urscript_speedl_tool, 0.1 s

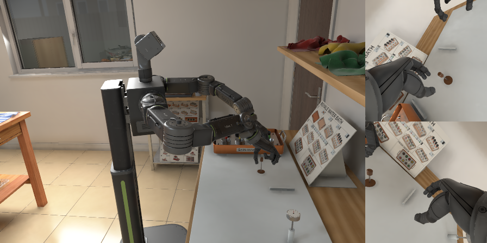R 298 550 970, 1 100 2, 100 -1 -7, 52, tips 12 7 104, 20 71 106, 5 72 105, -8 33 55, -18 33 50. L 327 576 1171, -1 100 1, -78 -1 63, 28, tips 13 -19 105, 20 -60 106, 6 -60 106, -8 -34 55, -18 -32 49. Base. Camera 709, -2 35 94, 100 6 0

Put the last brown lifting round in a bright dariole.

speedl(in_tool([-0.237, 0.049, 0.000, 0.02, -0.01, 0.44]), a=5) # right
rq_move(92) # right
set_thumb([0.000, 0.000, 0.000]) # right
set_index([0.000, 0.000, 0.000]) # right
set_middle([0.000, 0.000, 0.000]) # right
set_ring([0.000, 0.000, 0.000]) # right
set_little([0.000, 0.000, 0.000]) # right
speedl(in_tool([0.044, -0.045, 0.005, 0.00, 0.00, 0.00]), a=5) # left
rq_move(165) # left
set_thumb([0.000, 0.000, 0.000]) # left
set_index([0.000, 0.000, 0.000]) # left
set_middle([0.000, 0.000, 0.000]) # left
set_ring([0.000, 0.000, 0.000]) # left
set_little([0.000, 0.000, 0.000]) # left
set_base([0.000, 0.000, 0.00])
